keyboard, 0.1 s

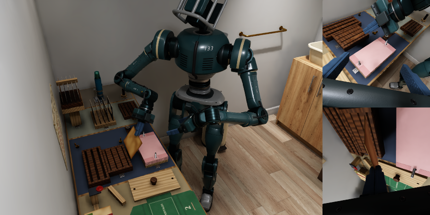R -129 839 1034, -33 71 -62, 74 60 30, 0. L 63 758 987, -73 57 38, 50 7 86, 110. Base. Camera 980, 0 55 84, 100 1 0

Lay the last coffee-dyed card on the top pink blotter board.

R> d16 f5 w7 k2 j4
